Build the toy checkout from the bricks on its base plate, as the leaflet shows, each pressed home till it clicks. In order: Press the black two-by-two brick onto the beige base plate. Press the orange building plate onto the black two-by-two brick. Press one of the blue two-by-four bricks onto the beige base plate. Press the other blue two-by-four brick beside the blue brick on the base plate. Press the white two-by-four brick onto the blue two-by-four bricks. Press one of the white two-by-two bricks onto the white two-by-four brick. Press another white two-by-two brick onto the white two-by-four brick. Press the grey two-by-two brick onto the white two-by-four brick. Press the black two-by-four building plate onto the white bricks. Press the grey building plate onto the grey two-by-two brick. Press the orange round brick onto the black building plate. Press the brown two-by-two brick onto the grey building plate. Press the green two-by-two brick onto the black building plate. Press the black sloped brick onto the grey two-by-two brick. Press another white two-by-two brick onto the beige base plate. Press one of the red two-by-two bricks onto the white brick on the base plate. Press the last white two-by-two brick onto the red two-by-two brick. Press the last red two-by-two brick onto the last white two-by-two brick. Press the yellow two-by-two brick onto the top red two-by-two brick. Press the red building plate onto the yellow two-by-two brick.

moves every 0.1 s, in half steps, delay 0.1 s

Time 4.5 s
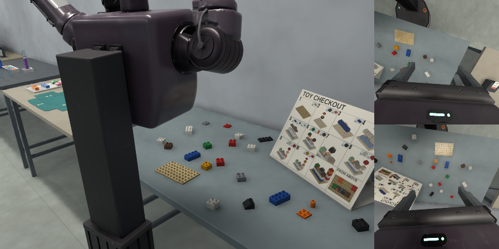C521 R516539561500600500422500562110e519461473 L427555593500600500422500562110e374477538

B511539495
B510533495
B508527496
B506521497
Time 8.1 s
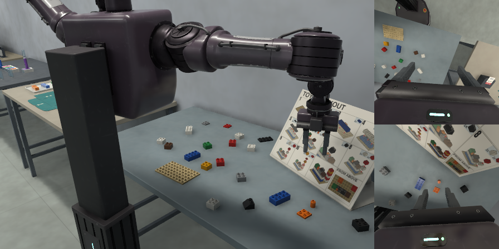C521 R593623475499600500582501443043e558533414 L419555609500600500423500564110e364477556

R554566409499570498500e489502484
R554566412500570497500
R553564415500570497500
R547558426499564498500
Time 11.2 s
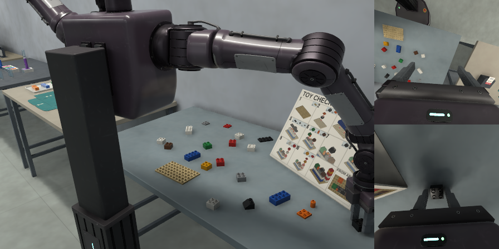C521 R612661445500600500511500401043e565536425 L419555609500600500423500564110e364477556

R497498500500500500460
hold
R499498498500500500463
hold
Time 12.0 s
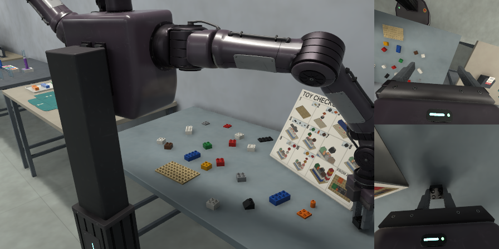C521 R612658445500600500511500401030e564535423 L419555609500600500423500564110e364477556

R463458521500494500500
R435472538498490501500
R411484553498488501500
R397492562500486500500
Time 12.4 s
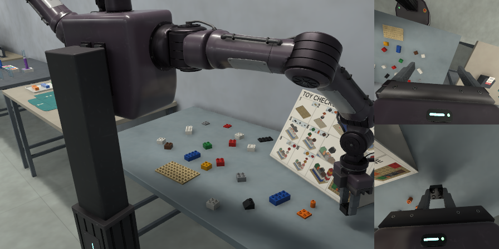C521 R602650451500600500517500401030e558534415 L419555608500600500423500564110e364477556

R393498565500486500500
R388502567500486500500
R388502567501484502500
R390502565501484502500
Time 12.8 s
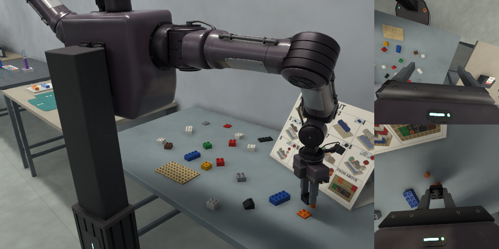C521 R575650467500600500529499404030e557533413 L419555609500600500423500564110e364477556

R393502565500486500500
R393502565500486500500
R390502565501484502500
R390502565501484502500
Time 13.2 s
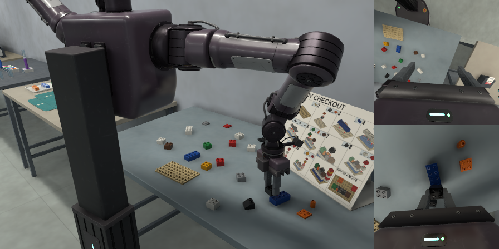C521 R551651482500600500540500408030e564536424 L419555609500600500423500564110e364477556

R392502564500486500500
R392502564500486500500
R392502564500484500500
R393502565501484502500
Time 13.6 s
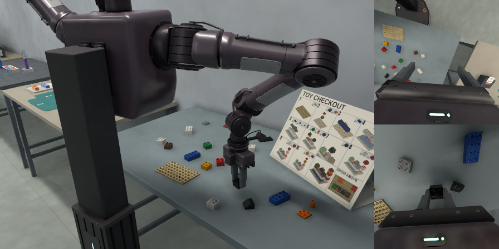C521 R531651495500600500549500413030e571542442 L419555609500600500423500564110e364477556

R392502564501486502500
R392502564500486500500
R390500565500484500500e454540661
R392502564500484500500e437530651
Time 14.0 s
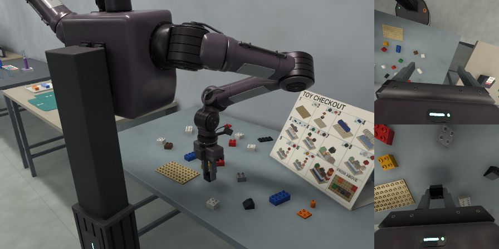C521 R507652510500600500559500419030e569554474 L419555609500600500423500564110e364477556

R393504563500486500500e425532630
R405506555500486500500
R420510545501486502500
R445516531501492502500
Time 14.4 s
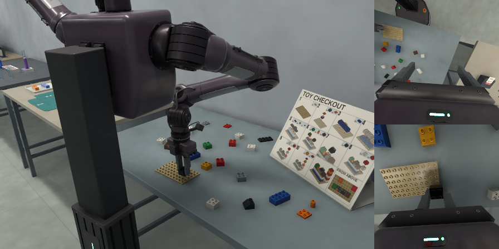C521 R483654524500600499568499427030e551562506 L418555609500600500423500564110e364477555

R469520516503496500500
R488512505
R497504500500498500500
hold
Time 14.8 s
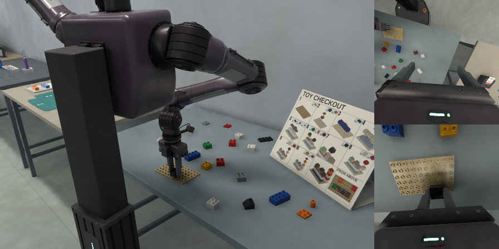C521 R479657527500600500570500428030e546564509 L418555609500600500423500564110e364477556

hold
hold
hold
hold
hold
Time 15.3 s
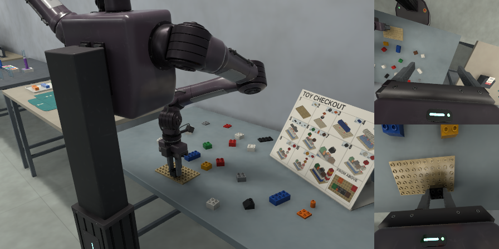C521 R479657527500600500570500429030e546564509 L418555609500600500423500564110e364477556

R502498496
R503500495
R503500495
hold
hold
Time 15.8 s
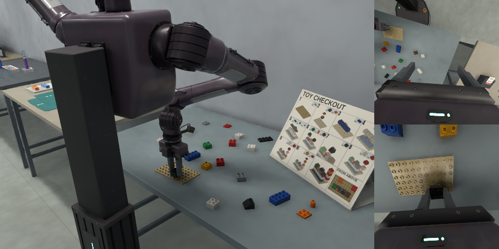C521 R479657527500600500570500429030e547564508 L418555609500600500423500564110e364477556

hold
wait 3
R502506499
R502510499501502502500
R502508499
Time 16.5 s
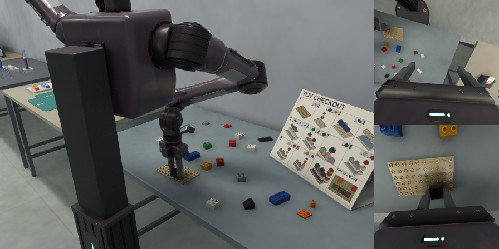C521 R479658527500600500570500429030e546564508 L418555609500600500423500564110e364477556

R502506499
R499504498
R499504498
hold
hold
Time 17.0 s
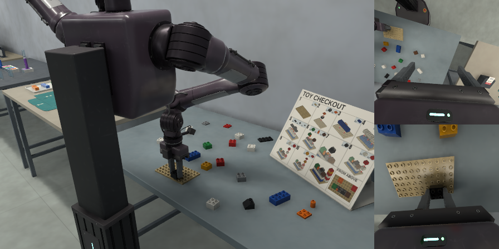C521 R479659527500600500569500428030e547565508 L418555609500600500423500564110e364477556

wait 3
R499500498
R499496498
hold
R500498497
R499502496
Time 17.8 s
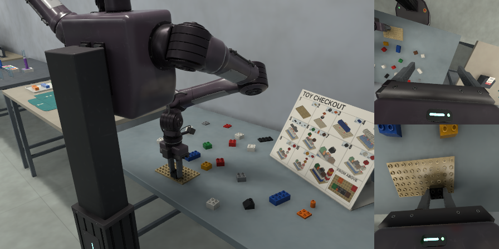C521 R479658527500600500569500428030e547565508 L418555609500600500423500564110e364477556

hold
R500504497
R502504499
hold
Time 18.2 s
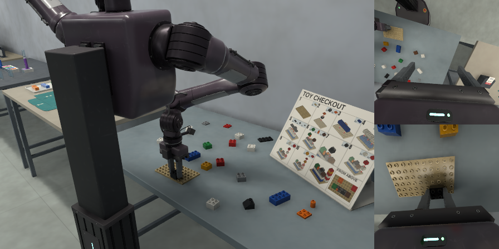C521 R479659527500600500569500428030e547565508 L418555609500600500423500564110e364477556

hold
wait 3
R502516499
R502526499
R502522499
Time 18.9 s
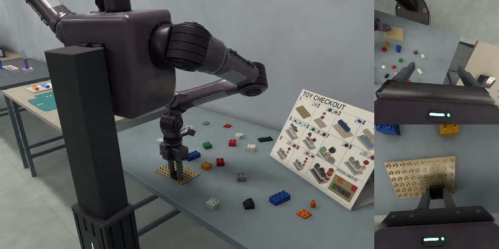C521 R479660527500600500570500428030e546566508 L418555609500600500423500564110e364477556

hold
R502512499
R502502499
hold
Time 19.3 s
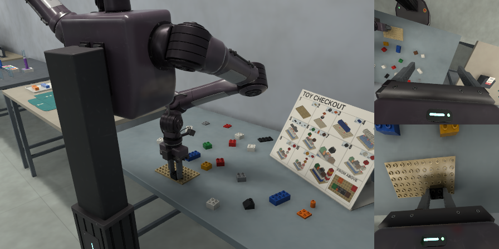C521 R479660527500600500570500428030e546566508 L418555609500600500423500564110e364477556

R502500496
hold
hold
hold
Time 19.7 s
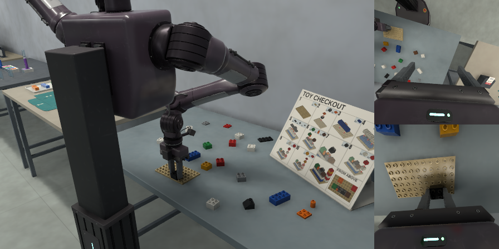C521 R479660527500600500569500428030e547566507 L418555609500600500423500564110e364477556

hold
R500500497500500500514
hold
hold
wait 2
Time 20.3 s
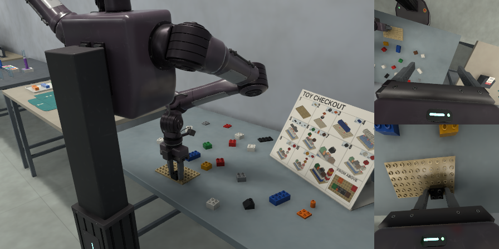C521 R479660527500600500569500428044e547566507 L418555609500600500423500564110e364477556

R499482498
R500458500e503470516
R512450492e514448520
R529458478e528452499
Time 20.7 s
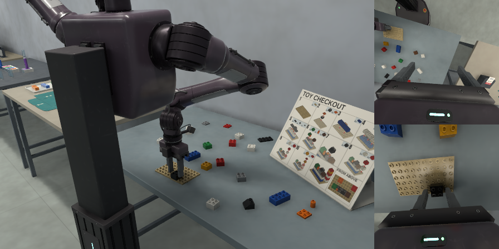C521 R479656527500600500569500428044e547563509 L418555609500600500423500564110e364477556

R557470459500504500500
R587482441500506500500
R603490430500506500500e583474384
R606496427500506500500
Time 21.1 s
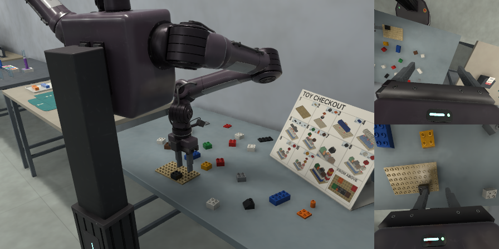C521 R494648517500600500567500426044e563553493 L418555609500600500423500564110e364477556

R608502426500506500500
R606502427500506500500
R606500427500506500500
R608500429500506500500
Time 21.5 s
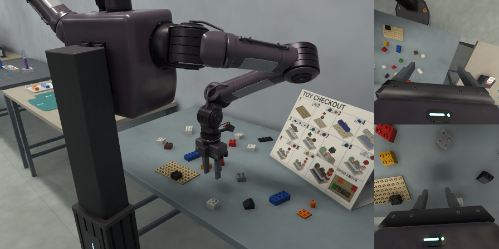C521 R515648503499600500564500423044e572546467 L419555609500600500423500564110e364477556

R609502428500506500500e474466338
R611502426499506498500e459474354
R609502425499506498500
R608502426500506500500
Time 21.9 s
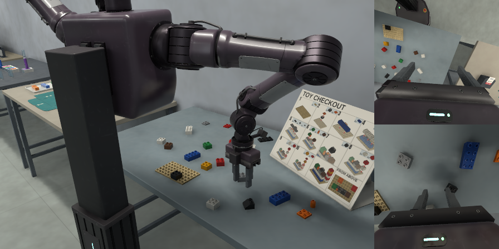C521 R539649488499600500561500420044e568538432 L419555609500600500423500564110e364477556

R608500429500506500500
R606500430500506497500
R597504435500506497500
R585510443500506500500
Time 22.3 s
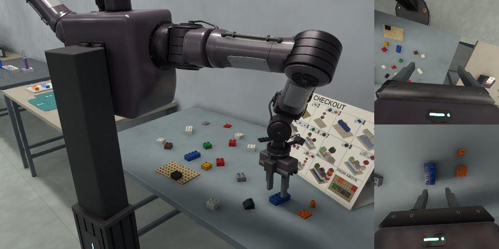C521 R563649472500600500557500418044e557533414 L419555609500600500423500564110e364477556

R563514457500504500500
R538520473
R516514489499502498500
R505504496
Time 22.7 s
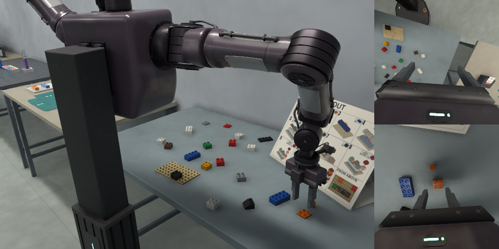C521 R578653462499600500554501416044e556532412 L419555609500600500423500564110e364477556

hold
hold
hold
hold
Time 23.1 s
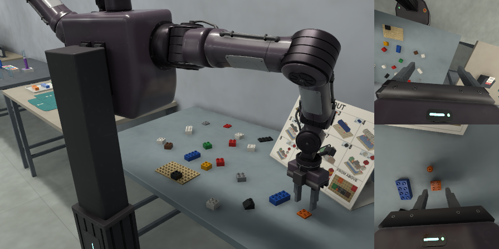C521 R579653462500600500554500416044e556532412 L419555609500600500423500564110e364477556

R497500500
R494500502
hold
hold
hold
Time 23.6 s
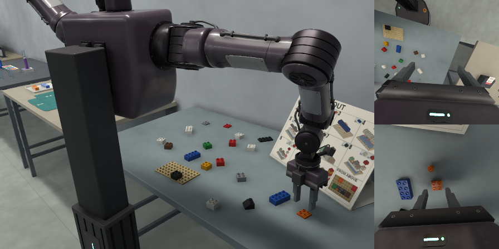C521 R578653462500600500554500416044e556532413 L419555609500600500423500564110e364477556

R498518501
R500536503
R500540503
R501532502
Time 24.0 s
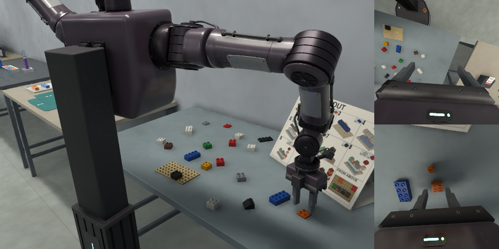C521 R578659463500600500554500416044e560534417 L419555609500600500423500564110e364477556

R499520498
R496508498
hold
hold
